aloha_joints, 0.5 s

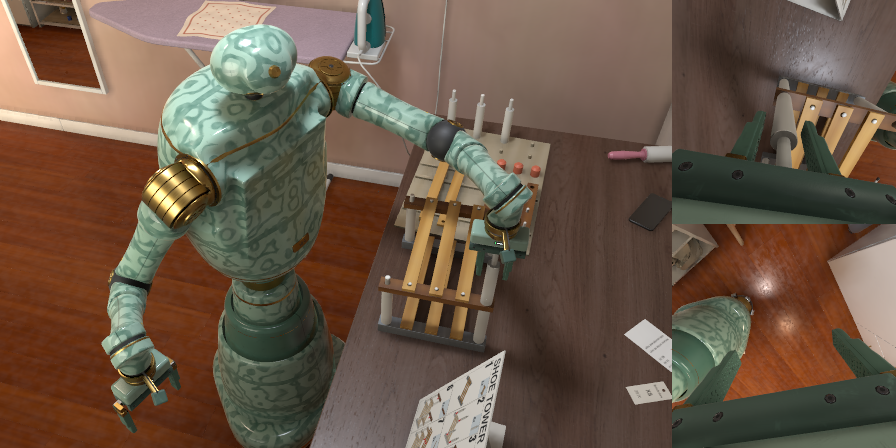R joints -24 11 56 133 141 165 74, 139 -479 120, 0 0 -100, 0 -100 0, 110. L joints 80 13 -59 65 114 -135 25, 583 116 274, 1 -1 -100, -93 -36 0, 44. Torso joints 352. Base. Camera 888 -794 1305, -45 56 -70, 80 60 -3
[1.404, 0.234, -1.032, 1.133, 1.988, -2.354, 0.430, 0.40, -0.419, 0.197, 0.972, 2.321, 2.453, 2.874, 1.285, 1.00, 0.352, 0.000, 0.000, 0.000]

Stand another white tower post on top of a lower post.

[1.458, 0.252, -1.052, 1.147, 2.075, -2.397, 0.477, 0.41, -0.420, 0.197, 0.972, 2.322, 2.453, 2.874, 1.285, 1.00, 0.352, 0.000, 0.000, 0.000]
